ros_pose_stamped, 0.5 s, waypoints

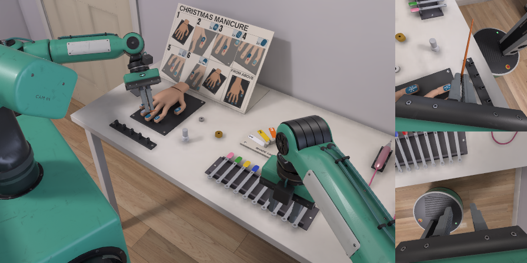R 469 -215 184, 1 0 -100, 28 -96 0, 36. L 482 359 95, -17 -61 -78, -97 26 1, 4. Base. Camera 63 -448 793, 45 59 -67, 79 -61 0
right_pose: {position: {x: 0.4686, y: -0.2147, z: 0.1838}, orientation: {x: -0.990, y: -0.140, z: -0.003, w: 0.001}}
right_gripper: {position: 0.0357}
left_pose: {position: {x: 0.4821, y: 0.3586, z: 0.0955}, orientation: {x: 0.575, y: -0.747, z: 0.200, w: 0.268}}
left_gripper: {position: 0.0040}
base: {forward: 0.0000, left: 0.0000, turn_left: 0.000}

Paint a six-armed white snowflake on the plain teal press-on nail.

right_pose: {position: {x: 0.4688, y: -0.2146, z: 0.1837}, orientation: {x: -0.990, y: -0.141, z: -0.003, w: 0.001}}
left_pose: {position: {x: 0.4810, y: 0.3549, z: 0.0851}, orientation: {x: 0.574, y: -0.747, z: 0.200, w: 0.268}}
left_gripper: {position: 0.0039}
base: {forward: -0.0001, left: 0.0000, turn_left: 0.000}
